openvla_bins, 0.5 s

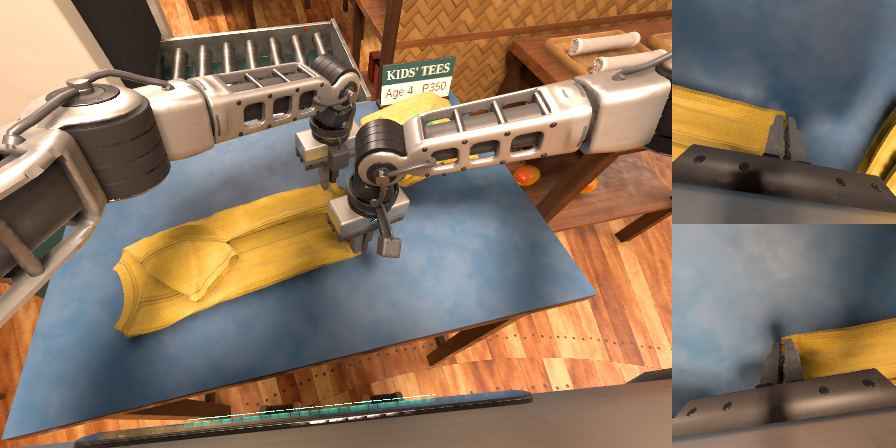R 40 35 529, -6 56 82, -90 31 -29, 5. L -16 -84 606, -6 56 82, 90 -32 28, 5. Base. Head -5 57. Camera 478, 0 -54 -84

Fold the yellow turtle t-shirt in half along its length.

127 120 115 127 130 127 0 127 119 114 126 127 129 0 128 128 128 128 128
